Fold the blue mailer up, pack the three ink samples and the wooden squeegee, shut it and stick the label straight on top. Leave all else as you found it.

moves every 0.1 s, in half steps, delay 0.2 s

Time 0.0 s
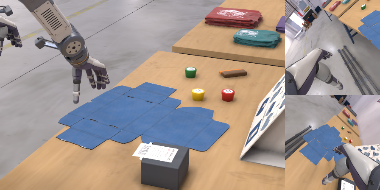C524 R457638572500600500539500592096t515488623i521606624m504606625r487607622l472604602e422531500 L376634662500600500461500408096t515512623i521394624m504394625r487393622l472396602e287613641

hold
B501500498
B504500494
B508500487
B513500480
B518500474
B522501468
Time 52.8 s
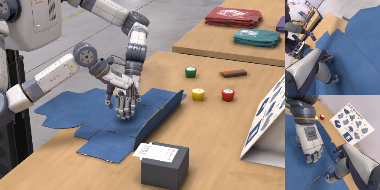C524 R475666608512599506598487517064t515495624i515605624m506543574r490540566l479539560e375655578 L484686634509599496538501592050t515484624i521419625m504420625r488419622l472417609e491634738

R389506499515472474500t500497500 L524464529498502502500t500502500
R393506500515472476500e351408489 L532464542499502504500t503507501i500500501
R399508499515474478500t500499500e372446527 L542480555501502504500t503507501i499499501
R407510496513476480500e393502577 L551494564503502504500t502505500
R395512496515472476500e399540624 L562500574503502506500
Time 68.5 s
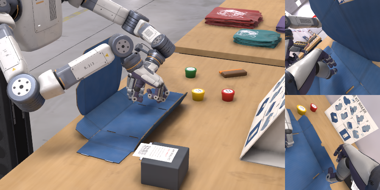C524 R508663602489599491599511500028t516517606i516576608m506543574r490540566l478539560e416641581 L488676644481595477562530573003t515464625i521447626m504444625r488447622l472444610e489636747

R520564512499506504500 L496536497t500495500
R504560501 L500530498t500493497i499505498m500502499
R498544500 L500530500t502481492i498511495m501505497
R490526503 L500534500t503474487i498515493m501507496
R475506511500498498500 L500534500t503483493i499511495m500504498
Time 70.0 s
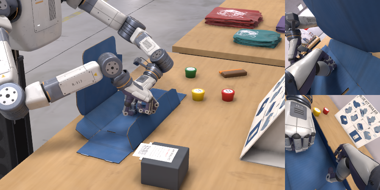C524 R494677608498600502597501523028t516517606i516578607m506543574r490540566l478539560e396649576 L487687642479595475562533572000t513448620i522451625m503451623r488449622l472448609e486641744

R482526498508472497500 Lt503489494i499510496m502503499
R488522500506478499500 Lt502497497i500506498m501502500
R490520499504484503500i501496499 Lt501505500i502501499m500500501
R494518501i501494499 Lt499508501i499499500m500498502
Ri501493500 Lm500498502
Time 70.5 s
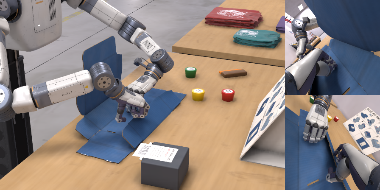C524 R489681607501600508590496543030t516517606i516580607m506543574r490540566l478539560e390648573 L487687642479595475562533572000t514451620i523451625m503451623r488449622l472448609e486641744

Ri501492500 Lt499506501i500499501
Ri501491500
Ri501491500 Lt498506501
Ri501490500 Li501498501m499498502
R494516503499498504500 Li501497501
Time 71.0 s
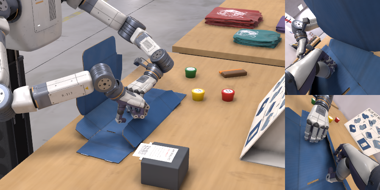C524 R489681607501600508590496543029t516517606i516579607m506543574r490540566l478539560e390648573 L487687642479595475562533572000t514453619i523451625m504451623r488449622l472448609e486641744

Ri501490500 Lt498505501
Lt498505501
Ri501490499
Ri502489499 Lt498505501i502496501m499497503
hold
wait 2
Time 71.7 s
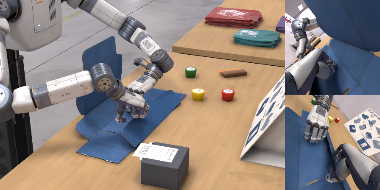C524 R490681607501600508590496543028t516517606i516578608m506543574r490540566l478539560e390648573 L487687642479595475562533572000t513455619i523452625m503451623r488449622l472448609e486641744

R494516501i502489498
hold
hold
Ri502489498 Lm499496503
R494514501499500504500
R500508500497508504500 Lt499504501
